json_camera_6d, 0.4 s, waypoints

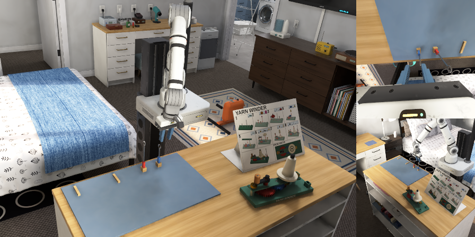R -58 86 1494, -19 78 60, -82 21 -53, 31. Base. Camera 1811, 8 -88 -47
{"arm": {"position": [-0.058, 0.086, 1.494], "rotation": [0.538, 0.595, -0.596, -0.821, 0.211, -0.531], "gripper": 0.031}, "base": [0.000, 0.000, 0.000]}

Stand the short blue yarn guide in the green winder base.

{"arm": {"position": [-0.083, 0.084, 1.498], "rotation": [0.521, 0.603, -0.604, -0.831, 0.198, -0.519], "gripper": 0.031}, "base": [0.000, 0.000, 0.000]}
